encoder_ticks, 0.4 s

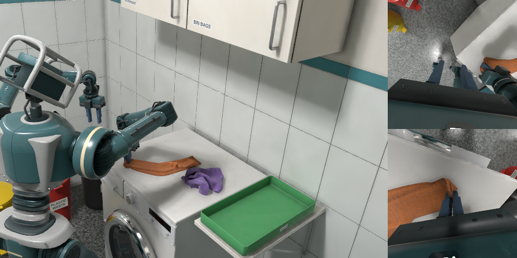R joints 103 25 -123 98 -82 64 69, 458 -113 866, 2 -4 -100, 1 100 -4, 5. L joints 109 24 -105 86 -70 81 -120, 497 78 1019, 0 -7 -100, 2 -100 7, 40. Torso joints 380. Base. Camera -936 -855 1854, 85 26 -46, 32 -94 6
3223,2330,654,3160,1112,2776,2828,5,3292,2326,857,3029,1253,2974,680,40,380,0,0,2048

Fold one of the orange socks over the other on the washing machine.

3267,2424,684,3152,1166,2837,2613,0,3292,2326,857,3028,1253,2974,679,40,379,0,0,2048
